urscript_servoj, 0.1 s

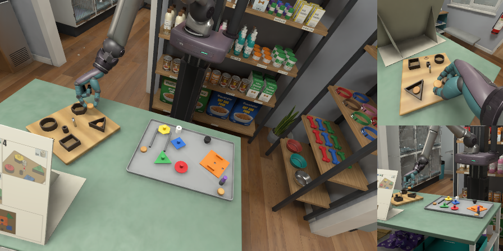R joints 24 57 -8 104 -31 -32 67, 582 -211 81, 39 35 -85, 67 -74 0, 11, tips 15 27 125, 15 62 126, 6 44 67, -10 41 60, -21 40 55. Torso joints 830. Base. Camera 997 253 633, -69 -11 -72, -36 91 21
servoj([0.4149, 0.9926, -0.1392, 1.8120, -0.5358, -0.5555, 1.1767])
rq_move(226)
set_thumb([0.015, 0.027, 0.125])
set_index([0.015, 0.062, 0.126])
set_middle([0.006, 0.044, 0.067])
set_ring([-0.010, 0.041, 0.060])
set_little([-0.021, 0.040, 0.055])
set_torso([0.830])
set_base([0.000, 0.000, 0.0000])

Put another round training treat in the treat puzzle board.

servoj([0.4334, 1.0305, -0.1640, 1.7432, -0.4490, -0.5079, 1.1982])
rq_move(255)
set_thumb([0.017, 0.035, 0.124])
set_index([0.016, 0.056, 0.125])
set_middle([0.006, 0.044, 0.068])
set_base([0.000, 0.000, -0.0001])
